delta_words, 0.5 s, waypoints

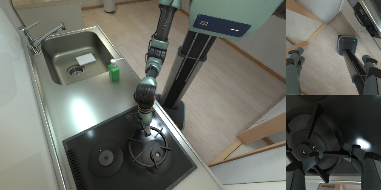R 75 649 250, 8 97 -24, -30 25 92, 39, tips 0 -28 145, 12 28 146, -12 28 146. L 654 288 349, 0 100 0, -98 0 22, 126, tips 0 75 145, 12 -74 147, -12 -74 147. Camera 1574, 9 81 58, 99 -10 0

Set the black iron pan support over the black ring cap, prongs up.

R right 48 down 10 near 37 tipnear 1 cw 1 close 14t500530488i500477493m500476493 L right 0
